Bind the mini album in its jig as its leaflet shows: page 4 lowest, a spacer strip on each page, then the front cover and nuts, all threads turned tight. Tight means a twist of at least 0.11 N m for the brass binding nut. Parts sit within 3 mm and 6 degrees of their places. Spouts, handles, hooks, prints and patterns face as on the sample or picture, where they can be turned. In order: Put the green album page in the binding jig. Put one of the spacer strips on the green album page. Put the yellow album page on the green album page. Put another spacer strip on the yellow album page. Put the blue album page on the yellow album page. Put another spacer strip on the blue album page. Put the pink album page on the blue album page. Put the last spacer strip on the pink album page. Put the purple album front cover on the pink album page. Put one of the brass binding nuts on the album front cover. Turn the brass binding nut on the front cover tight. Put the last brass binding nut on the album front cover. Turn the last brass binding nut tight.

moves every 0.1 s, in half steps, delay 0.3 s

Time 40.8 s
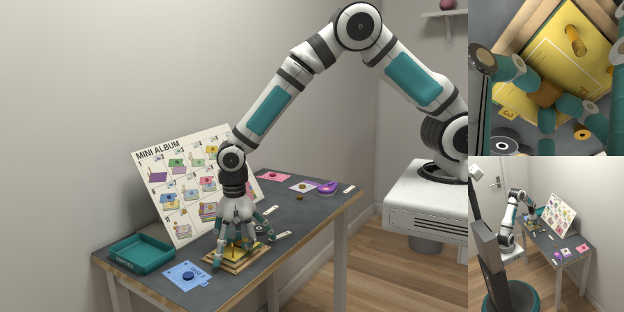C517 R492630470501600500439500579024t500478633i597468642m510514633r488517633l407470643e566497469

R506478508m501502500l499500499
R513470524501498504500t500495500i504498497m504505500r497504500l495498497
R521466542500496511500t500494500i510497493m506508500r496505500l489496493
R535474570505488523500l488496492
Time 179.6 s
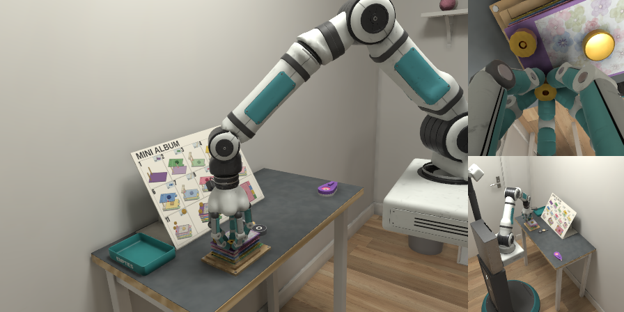C517 R488618455500600500582500442016t500484646i514496647m509513647r491514646l484495646e570494463

R503500499499608502500i489504494r508486491
R503500499499608502500
R503500499498606499500
R503502499498606499500
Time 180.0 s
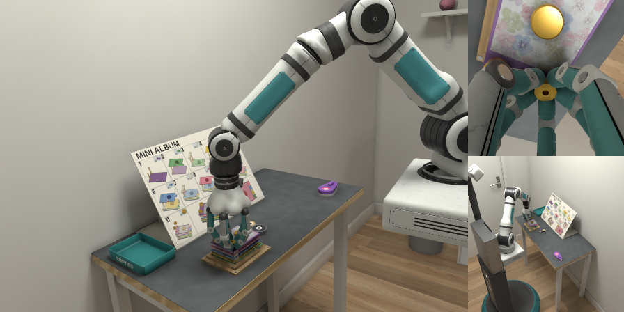C517 R489618454500600500516500401016t500484646i514496647m509513647r491514646l484495646e570493463

R503502499500608500500
R501500498500608500500
R501500498500608500500
R501500498500608500500
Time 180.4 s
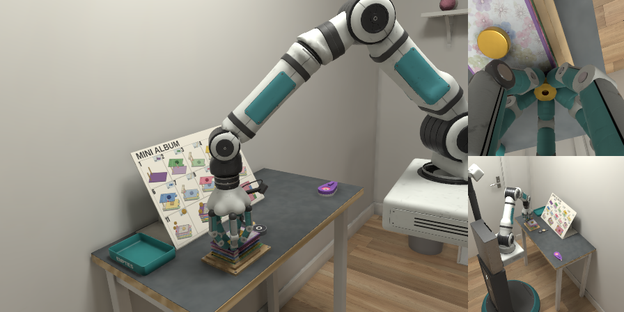C517 R489618454500600500441500419016t500484646i514496647m509513647r490513646l484495646e570493463

R501500498500608500500
R501502498500608500500
R503502499500606500500
R503500499499606502500
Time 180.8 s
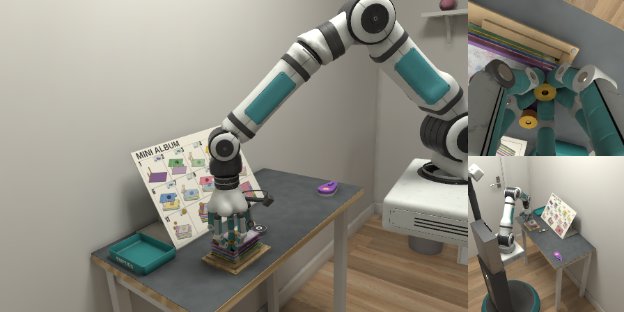C517 R489618454500600500401500486016t500484646i514496647m509513647r490513646l484495646e570494463

R501500498499608502500
R501500498498608499500
R501502498498608499500
R502502501500608500500
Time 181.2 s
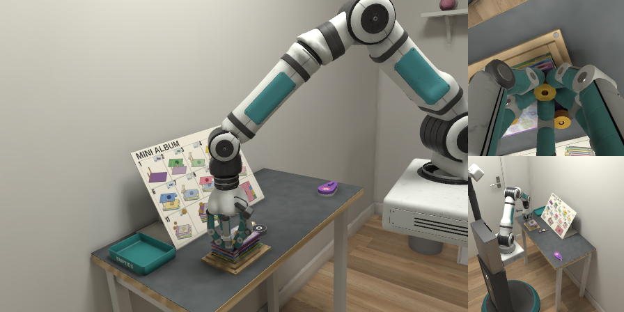C517 R488618454500600500420500560016t500484646i514496647m509513646r490513646l484495646e570494463

R502502501500608500500
R502502501500608500500
R502502501500606500500
R502502501500606500500i490504494r509488491l511504494
